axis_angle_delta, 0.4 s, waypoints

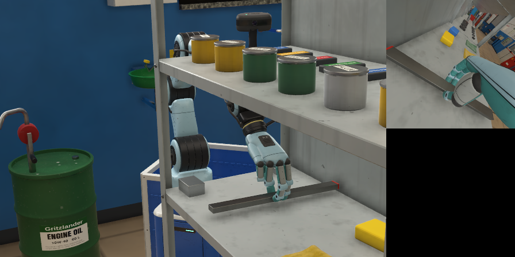R 709 428 37, 4 4 -100, 71 71 5, 24, tips 18 34 148, 28 76 149, 6 76 149, -12 51 67, -26 50 60. Camera 2087 747 625, -89 -35 -28, -36 93 -3

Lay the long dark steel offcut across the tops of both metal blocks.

position: -3.6 -4.9 2.3; rotation: 0.70 -0.71 0.00 8.2; gripper: 0.9; thumb: 0.4 4.0 -1.7; index: -0.2 -2.0 -0.7; middle: 0.0 -1.8 -0.9; ring: 0.0 0.0 0.0; little: 0.0 0.0 0.0
